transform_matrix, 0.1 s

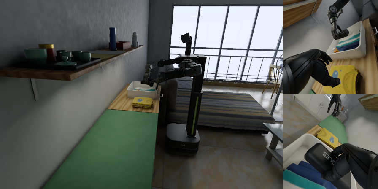R 509 95 961, 0 1 -100, 13 99 1, 49, tips 12 6 104, 17 68 105, 3 67 105, -11 67 102, -24 66 92. L 397 398 1001, 18 -18 -97, -69 68 -25, 52, tips 12 -7 104, 18 -72 105, 3 -72 105, -11 -71 102, -24 -74 91. Base. Camera 279 1964 1500, 15 -93 -35, -99 -16 2
right matrix: -0.991 0.133 0.002 0.509 0.133 0.991 0.013 0.095 0.000 0.013 -1.000 0.961; gripper: 0.049; thumb: 0.012 0.006 0.104; index: 0.017 0.068 0.105; middle: 0.003 0.067 0.105; ring: -0.011 0.067 0.102; little: -0.024 0.066 0.092
left matrix: -0.701 -0.689 0.183 0.397 -0.713 0.679 -0.177 0.398 -0.002 -0.254 -0.967 1.001; gripper: 0.052; thumb: 0.012 -0.007 0.104; index: 0.018 -0.072 0.105; middle: 0.003 -0.072 0.105; ring: -0.011 -0.071 0.102; little: -0.024 -0.074 0.091
base: 0.000 0.000 0.000

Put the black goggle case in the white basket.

right matrix: -1.000 0.011 0.003 0.496 0.011 1.000 0.020 0.135 -0.003 0.020 -1.000 0.959; gripper: 0.034; thumb: 0.015 0.052 0.089; index: 0.017 0.041 0.098; middle: 0.004 0.054 0.102; ring: -0.010 0.060 0.101; little: -0.024 0.063 0.092
left gripper: 0.053; thumb: 0.012 -0.006 0.104; index: 0.018 -0.071 0.105
